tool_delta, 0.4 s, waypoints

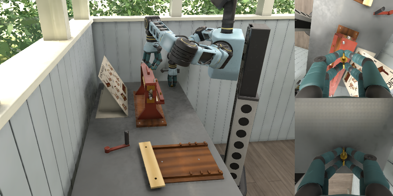R 187 684 1649, 0 100 0, -10 0 99, 6, tips 19 -11 131, 19 12 131, -19 11 131, -19 -11 131. L 25 384 1172, 1 100 0, -91 0 -41, 0, tips 19 7 130, 19 -7 130, -19 -7 131, -19 7 131. Base. Camera 705, 0 44 90, 100 0 0

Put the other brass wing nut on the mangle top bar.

R500500500500500500494t500508497i500489496m500488495r500512495 L500500500t500475484i500539467m500540465r500460465 B500500500
